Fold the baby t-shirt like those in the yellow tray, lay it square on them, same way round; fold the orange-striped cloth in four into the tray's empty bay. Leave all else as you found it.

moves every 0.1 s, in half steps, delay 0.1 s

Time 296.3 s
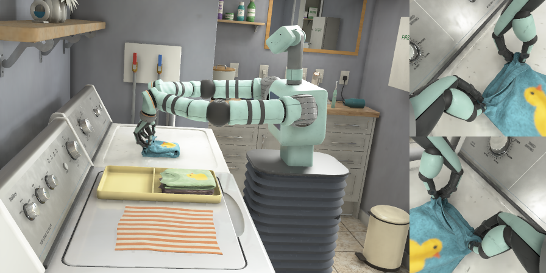C515 R452624700543590489411540478004t513533603i517549604m504550605e508578761 L453624669542590513590460482000t514464602i518452604m503455603e519576622

L500508500
R503502499 L503502499
hold
hold
R500500500500502504500i500498500 L502500501501498503500
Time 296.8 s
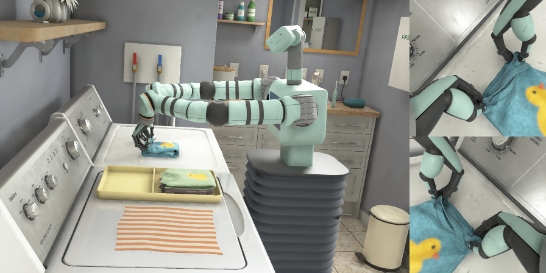C515 R451626700545589490412541477004t513533603i517549604m504550605e508579759 L452626669544589512589459481000t514464602i518452604m503455603e519577624

R500500500500502507500t499500500i500499500 L502500501500498507500t500495498i500506498m500499500
R503500499500502507500t500493501i500505501m500505500 L501500498500498507500t499506501i500497500m500493501
R503500499497502508500t499492501i500504501m500503500 L501502498502498508500t499509502i500496501m500494502
R502500501497500508500t500487501i500509501m500508501 L503502499501498510500t499516502i500490501m500489501
R500500500499500509500t500495500i500503500m500502500 L503500499502500508500t500508502i500496501m500496501
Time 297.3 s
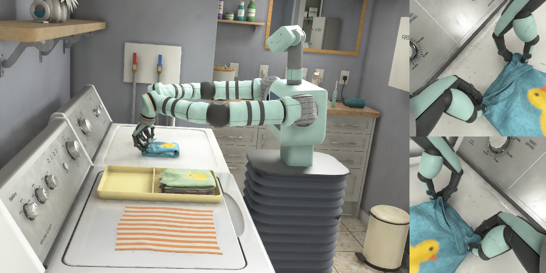C515 R451626700539591488409536478012t513528604i517552605m504553605e509579762 L451626669539591514592464482005t513468603i518450604m503450604e519578621

R500502500499502509500t500493500i500506500m500507500 L500500500502500508500t500509501i500493501m500493501
R503502499497502508500t500498500i500502500m500502500 L500500500500498507500t500503500i500498500m500498500
R503500499497502508500t500493500i500507500m500507500 L503500499500498507500t500507500i500493500m500493500
R502500501499502509500t500497500i500502500m500502500 L503500499502498508500t500501500i500499500m500499500
R502502501499502509500t500493500i500507500m500507500 L503502499502498508500t500506500i500494500m500495500
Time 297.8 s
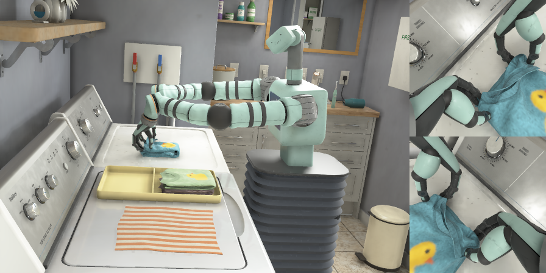C515 R450627700532594486407529479028t513519604i517560605m504560605e509580765 L451627669531594514594471483026t513480604i518441605m503441605e520578616

R500502500499502509500t500494500i500506500m500506500 L501502498502498508500t500507500i500493500m500493500
R500500500497502508500 L501500498501498510500t500507500
R503500499499500506500 L502500501500498507500
R503502499500500504500 L502502501500500504500
hold
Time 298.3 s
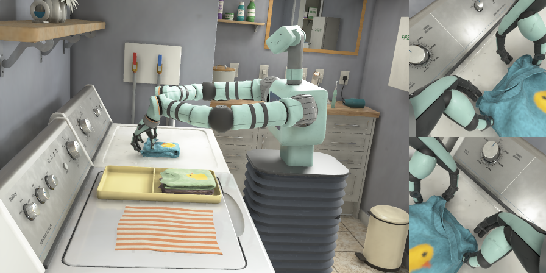C515 R450627700524596485404521480043t512512604i517567605m503567605e510581768 L450627669523596516597479485042t513488604i518433605m503433605e521579613

R502500501 L503500499
hold
R504498500t500497500i500502500m500502500
R508494505499502509500i500503500m500503500 L504500500502498504500
R513490510498504515500i500502500m500502500 L504500500502498508500
R514490511497504517500t500496500i500504500m500504500 L504498500501498510500
